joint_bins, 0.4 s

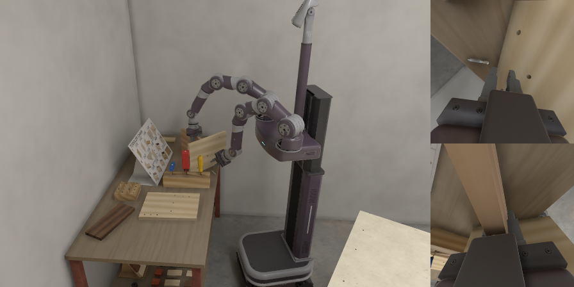R joints 26 58 17 74 4 34 30, 472 -382 885, -3 6 -100, -86 -50 0, 22. L joints -53 61 43 71 2 -43 88, 373 -219 827, 47 -58 -66, 40 -53 75, 22. Torso joints 812. Base. Camera 681 1608 1908, -15 -88 -45, -99 17 0

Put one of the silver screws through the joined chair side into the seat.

128 128 128 128 128 128 128 0 130 131 117 124 122 161 29 60 128 128 128 128
